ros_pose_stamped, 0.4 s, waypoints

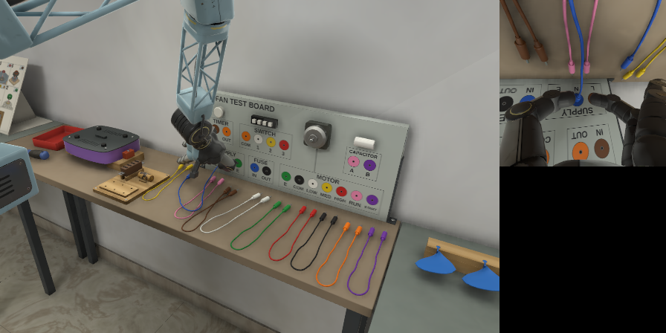R 788 -135 71, 67 8 -74, 3 99 13, 23, tips 0 -24 158, 30 118 163, 0 22 160, -30 125 157. Camera -171 -590 601, 84 29 -45, 34 -94 2
pose: {position: {x: 0.7876, y: -0.1351, z: 0.0707}, orientation: {x: 0.037, y: 0.932, z: 0.056, w: 0.356}}
gripper: {position: 0.0231}
thumb: {thumb_x: 0.0000, thumb_y: -0.0242, thumb_z: 0.1579}
index: {index_x: 0.0303, index_y: 0.1177, index_z: 0.1630}
middle: {middle_x: 0.0000, middle_y: 0.0222, middle_z: 0.1598}
ring: {ring_x: -0.0303, ring_y: 0.1248, ring_z: 0.1569}

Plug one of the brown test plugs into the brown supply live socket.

pose: {position: {x: 0.7012, y: -0.1332, z: 0.0831}, orientation: {x: 0.055, y: 0.931, z: 0.045, w: 0.358}}
thumb: {thumb_x: 0.0000, thumb_y: -0.0241, thumb_z: 0.1580}
index: {index_x: 0.0303, index_y: 0.1213, index_z: 0.1595}
middle: {middle_x: 0.0000, middle_y: 0.0226, middle_z: 0.1601}
ring: {ring_x: -0.0303, ring_y: 0.1243, ring_z: 0.1568}
